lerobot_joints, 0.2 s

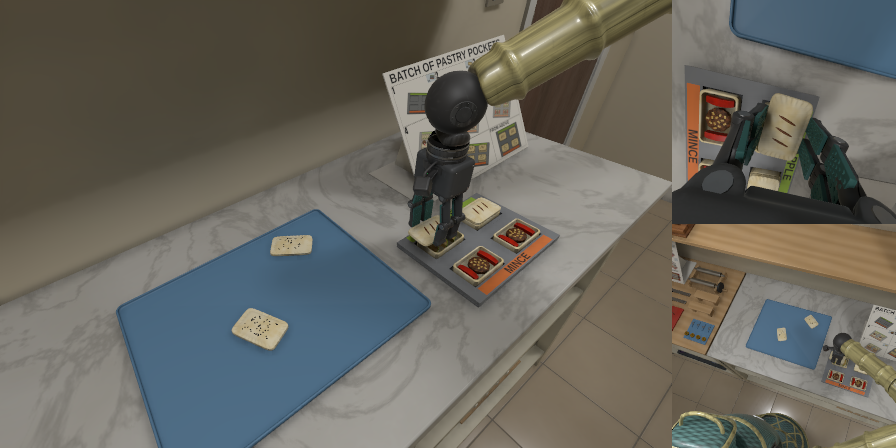R joints 131 44 36 118 -72 -58 -33, 648 -241 66, 1 1 -100, 100 -3 1, 52. Torso joints 615. Base. Camera 333 173 499, 64 -41 -65, -57 -82 -6
{"j1.pos": 131.4, "j2.pos": 43.8, "j3.pos": 36.2, "j4.pos": 118.3, "j5.pos": -72.4, "j6.pos": -57.7, "j7.pos": -32.9, "grip.pos": 46, "t1.pos": 614.8, "forward.pos": 0.0, "left.pos": 0.0, "turn_left.pos": 0.0}

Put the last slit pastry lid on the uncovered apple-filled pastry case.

{"j1.pos": 131.8, "j2.pos": 45.4, "j3.pos": 34.8, "j4.pos": 119.0, "j5.pos": -73.6, "j6.pos": -58.0, "j7.pos": -36.6, "grip.pos": 46, "t1.pos": 614.9, "forward.pos": 0.0, "left.pos": 0.0, "turn_left.pos": 0.0}
